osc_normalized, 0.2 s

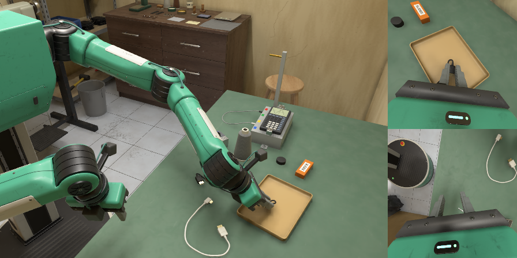R 625 -38 933, -12 30 -95, 85 53 6, 40. L 862 305 836, 45 51 -73, 75 -66 0, 14. Camera 1063 -295 1501, -50 65 -57, 79 61 0

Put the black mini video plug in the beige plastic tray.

[0.000, 0.000, 0.000, 0.000, 0.000, 0.000, 0.27, 0.001, 0.002, -0.007, 0.000, 0.000, 0.000, 0.99]
